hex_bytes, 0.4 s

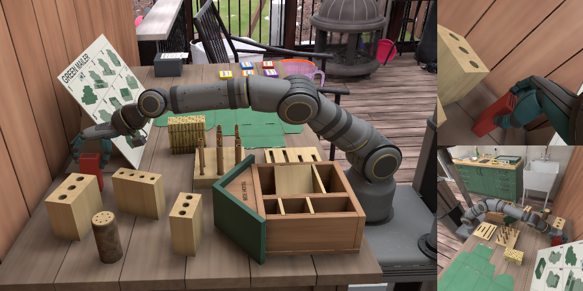R -322 476 795, -37 93 -2, -93 -37 -5, 42, tips 12 9 105, 18 64 105, 3 64 105. Base. Camera 1400, -2 49 87, 100 3 0

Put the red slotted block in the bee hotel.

80481975B800800800A8D800800800800800800800800800800800800
